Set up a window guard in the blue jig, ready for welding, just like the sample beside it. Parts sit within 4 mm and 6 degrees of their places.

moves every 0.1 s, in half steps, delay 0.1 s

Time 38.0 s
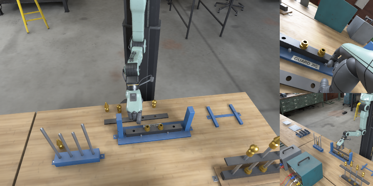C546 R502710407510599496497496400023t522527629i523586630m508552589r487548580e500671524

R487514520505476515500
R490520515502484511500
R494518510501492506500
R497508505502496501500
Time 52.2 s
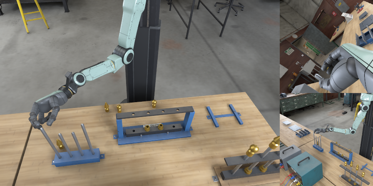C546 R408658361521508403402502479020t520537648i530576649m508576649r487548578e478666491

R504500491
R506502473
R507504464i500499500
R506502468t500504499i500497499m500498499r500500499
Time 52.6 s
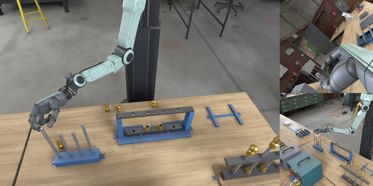C546 R408658358521508403402502479025t520534649i530579650m508578650r487548580e478665489

R506502480t500502500i500497500m500498500r499500500
Ri500498500m500499500r499500500
Rt500504499i500498499m500498499r500500499
Rt500499500i500499500m500499500r501500500
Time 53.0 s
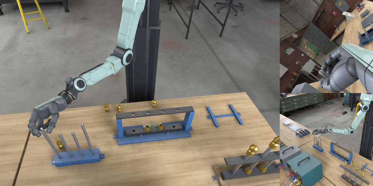C546 R409659353521508403402502479021t520536648i530576650m508577650r486548579e477664486

Rt500503500i500497500m500496500
Ri500497501
Ri500495500m500496500
Rt500503500i500495500m500496500
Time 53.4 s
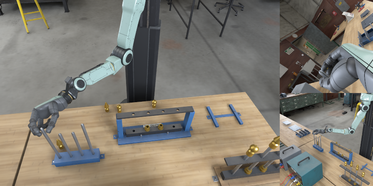C546 R409659353521508403402502479016t520538648i530573650m508574650r487548579e477664486

Rt500503500i500494499m500496500
Rt500503500i500494500m500496500
Rt500499500i500499500m500495500
Rm500495500
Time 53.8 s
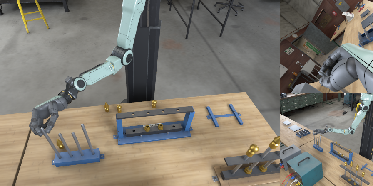C546 R409659354521508403402502479009t520540649i531568650m508569650r487548579e477664486

Rt500502500i500497499m500500499
Rt500508498i499495499m500500499r500500499
Rt501512497i499494498m500498498r500500496
Rt501512497i499494498
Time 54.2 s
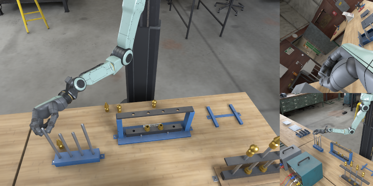C546 R409659354521508403402502479008t520540649i531566650m508568649r487548579e477664486

Rm500496498r500500496
Rr500500497
Ri498493498r500500497
Rr500500497
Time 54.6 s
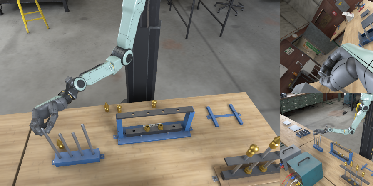C546 R409659354521508403402502479007t520541649i531567650m508567649r487548574e477664486

Rm499497499r500501497
R500494500
R500486500r500501497
R499470502
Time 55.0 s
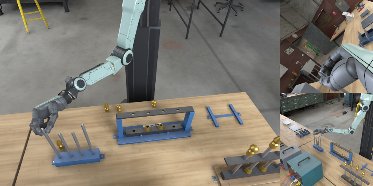C546 R409659354521508403402502479007t519540649i530566651m508567649r487549571e477664486

R499456502500500500500
R499446502r499502499
R499440502
R499432502
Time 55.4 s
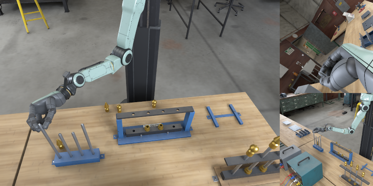C546 R409650354521508403402502479007t519540649i530566651m508567649r487550568e476663485

R501420503500502500500
R502406504500504500500
R505396503500504500500
R508394505500504500500
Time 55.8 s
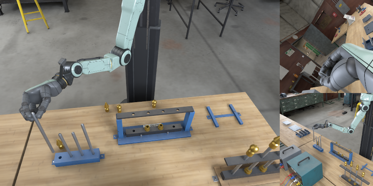C546 R409633354519509402402502481007t519540649i530566650m508568650r486552568e474662482

R511392505499504502500
R516394505499504502500
R519392507500506500500
R527394510500506500500
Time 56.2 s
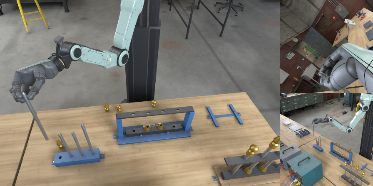C546 R411610355516509402401502484007t519540649i530566650m508568650r486552568e471658475

R536398511502504501500
R548408514502504501500
R562418518499504502500
R577438521499504502500t504511497r500500499
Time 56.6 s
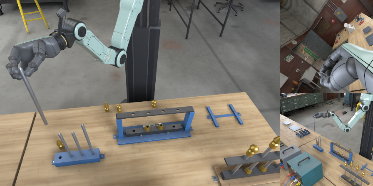C546 R418588358512510401401502489007t518540649i530566650m508568650r486552568e470652466

R589460524500504500500
R598482525500504500500
R602504526
R602518526500502500500
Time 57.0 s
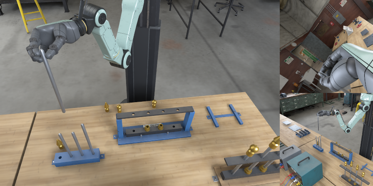C546 R440578364507509401400502493007t519540649i530566650m508568650r486552567e481653462

R602524526500502500500
R604528527501502503500
R603530528501502503500
R601532527502502501500
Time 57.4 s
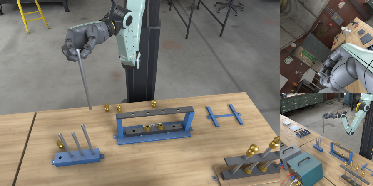C546 R459582370505509401400501495007t519540649i530566650m508568650r486552567e492658467

R600534529502502501500
R600534529500502500500
R600536529500502500500
R599536531502502501500
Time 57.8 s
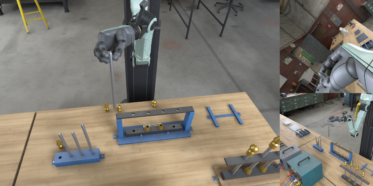C546 R484590377502510400400501498007t519540649i530566650m508568650r486552567e507664479

R599538531502502501500
R599540531502502501500
R599542531502504501500
R598542530
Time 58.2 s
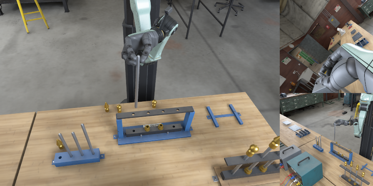C546 R502597384499510401400501501007t519540649i530566650m508568650r486552567e513666486

R596542528501502503500
R585542526501502503500
R570540521502500501500
R548534514502500501500
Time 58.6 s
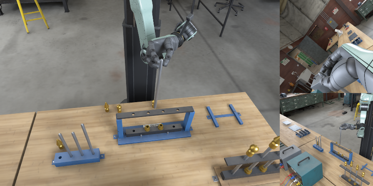C546 R522606391495510401400501505007t519540649i530566650m508567649r486552567e519667493

R529526507
R513516501
R504506500
hold
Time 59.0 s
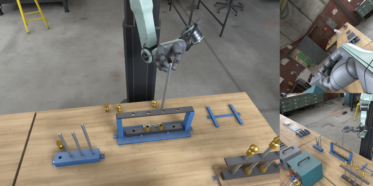C546 R529612393495510401400500505007t519540649i530566650m508567649r486552567e519667496

hold
R499500502501500498500
R497502501502500497500
R497502501502500494500
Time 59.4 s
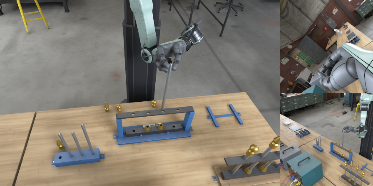C546 R529612393495511401400501505007t519540649i530566650m508567649r486552567e520667496

R496502502
R498506503501500498500
R499514502
R500516500
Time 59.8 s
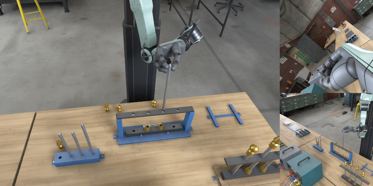C546 R529613393496512401400504505007t519540649i530566650m508567649r486552567e519667496

R500516500
R500516500i499493497m500498499
R500516500
hold
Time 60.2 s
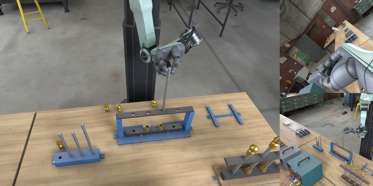C546 R529617393496512401400504505007t519540649i531566650m508568649r486552567e517668498

R499502502
hold
hold
R500522500
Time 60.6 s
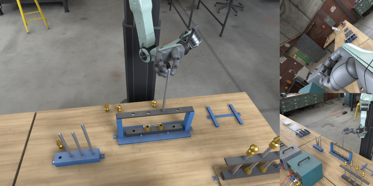C546 R529618393496512401400504505007t519540649i531566650m508568649r486552567e517668499

R500548500498500499500
R499570502
R499578502
R500576500
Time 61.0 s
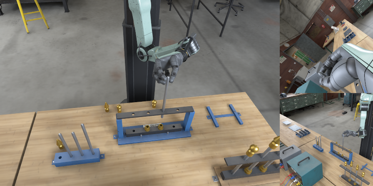C546 R529630393496511401400504505007t520540649i531566650m508568649r486552567e513670503

R500564500
R502544501
R502528501
R499522502
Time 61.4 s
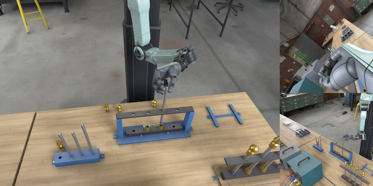C546 R529643393496511401400504505007t519540649i531566650m508568649r486552567e508671508

R499522502
R500526500
R500532500
R500534500
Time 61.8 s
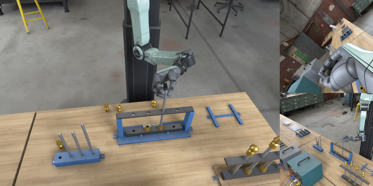C546 R529648393496511401400504505007t520540649i531566650m508568649r486552567e507671509

R500532500
R499528502
R499524502
R500512500
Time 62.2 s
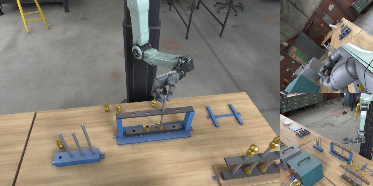C546 R529655393496511401400504505007t520540649i531566650m508568649r486552567e506671511

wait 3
R499500502t501506499i499496499m500499500
Rt501500500i500499500m500499500
Rt500499500i500501500m500501500
hold
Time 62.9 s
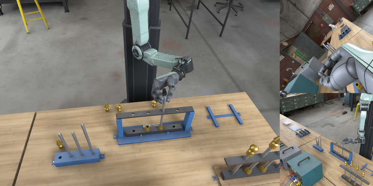C546 R529656393496511401400504505009t519539649i531566650m508568650r486552567e505671511

Rt500500499i500501500m500502500
Rt500499500i500501500m500502500
Rt500495500i500506500m500505500r500500501
Rt500494500i500510499m500507500r500498506
Rt500497500i500508500r501497508
Rt501500500r501497508
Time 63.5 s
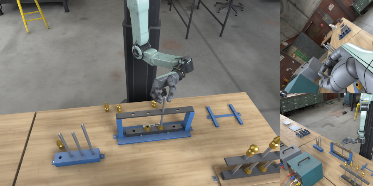C546 R529656393496511401400504505021t519534649i531574650m508575650r486550570e505671511

Rt500502500r500499506
Rr500500504
Rt500501500r500500503
hold
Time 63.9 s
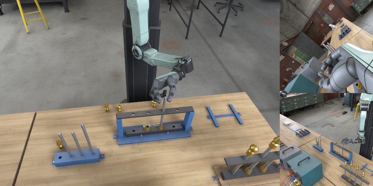C546 R529656393496511401400504505022t519535649i531577650m508577650r486548578e505671511

hold
hold
hold
R500498522
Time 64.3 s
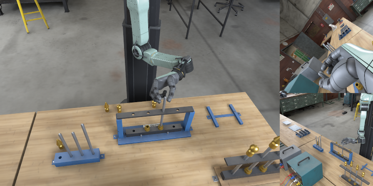C546 R529656393496511401400504505022t519535649i531577650m508577650r487548579e505671511

R493494541
R457494522502506501500
R419496489502510501500
R403496466503512499500
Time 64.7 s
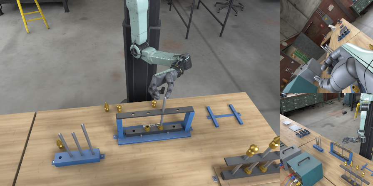C546 R522655398493512401400504507022t519535649i531577650m508577650r487548579e501672515

R402500461504512500500t500499500i500501500m500501500
R402500461503512502500
R401500462502510501500
R401502462500510500500
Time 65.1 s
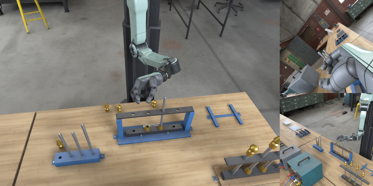C546 R500655389485515402401503515024t519535649i531577650m508577650r487548579e501672515

R400502459497510501500
R401504458497510501500
R401506458497510501500t500499500i500501500m500501500
R403506459497510501500
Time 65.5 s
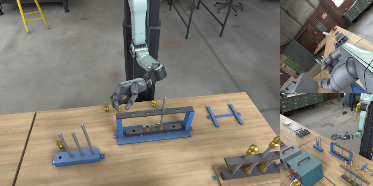C546 R481656381480513403402503521024t519534649i531578650m508578650r487548579e501671512

R403506459496510500500
R407506457496510500500
R416506458497508501500
R437504462
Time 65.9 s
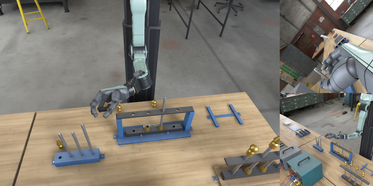C546 R459657372473510404404503527026t519534649i531579650m508578650r487548579e500671503

R463502469500504500500
R485500483500502500500
R497500493
hold
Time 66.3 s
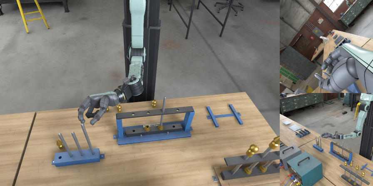C546 R450658366471510405404503529026t519534649i531579650m508578650r487548579e499669496

R500500500
R498500496
R493502481
R489504469500502500500t500503500i500497500m500499500
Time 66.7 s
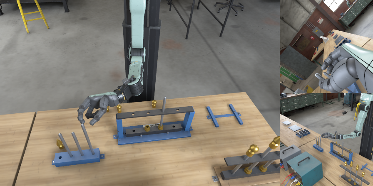C546 R450658365471510405404503529026t519534649i531579650m508578650r487548579e499669496

R490504467
R492502476t501507498i499496499m500497499r500500498
R496500488t500501500i500499500m500498500r500500501
Rr500500501
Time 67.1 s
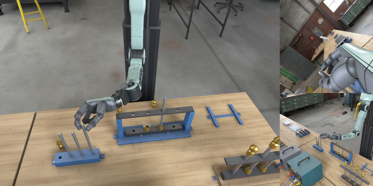C546 R447659358470510405405503530017t520539648i531575650m508576649r487548578e498667489

Ri500501500
Rt500501500i500498500m500499500
Rt500504500i500494500m500496500
Rt500505500i500495500m500495500
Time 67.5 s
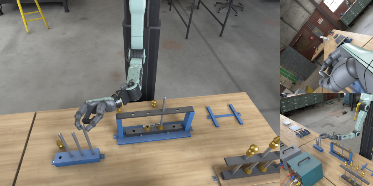C546 R447659358470510405405503530017t519538649i531574650m508575650r487548580e498667489

Rt500505500i500494500
Rt500505500i500494500m500495500
Rt500502500i500494500m500495500
Rt500500499i500500499m500495500
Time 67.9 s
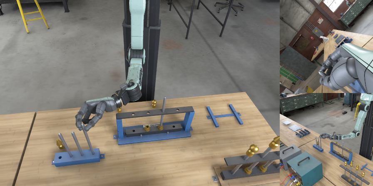C546 R447659359470510405405503530009t519541649i531569651m508570650r487548580e498667489

Rt500505498i499497498m500500499
Rt501510497i499496498m500499498r500500498
Rt501514497i499494499m500498498r500500496
Rt501513497
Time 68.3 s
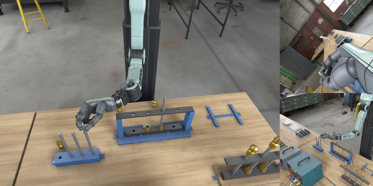C546 R447659359470510405405503530008t519541649i531568650m508569649r487548579e498667489

Ri498493498m500496498r500500496
Rr500500497
Rr500500497
Rr500500497
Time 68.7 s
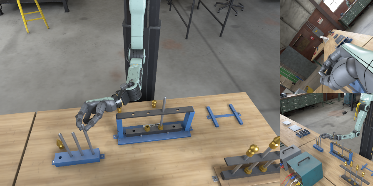C546 R447659359470510405405503530007t519542649i531568651m508569649r487548574e498667489

R500498500
R500490500r500501497
R500478500
R499462502
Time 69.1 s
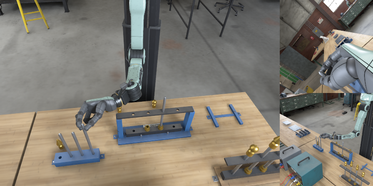C546 R447657358470510405405503530007t519542649i530568651m508569649r487549571e498667489

R499452502r500501498
R503444502
R513440501499498502500
R533440500m499496499r500502499
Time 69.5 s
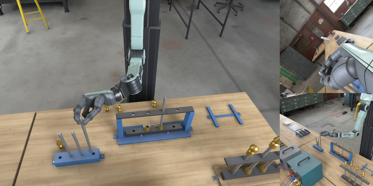C546 R448647359470510405405503530007t518542649i530568651m508569649r487550569e498667487

R553440499499498502500
R572444499500496500500
R588448500500496500500
R597452501501496503500t504511497
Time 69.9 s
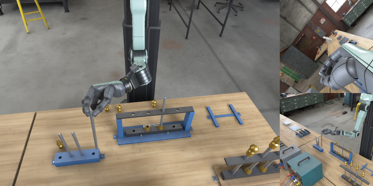C546 R461634359473510404404503528007t518542649i530567650m508570650r487552568e501666485

R598456503501496503500
R596456514499496502500
R592454523499496502500
R586452536500494500500
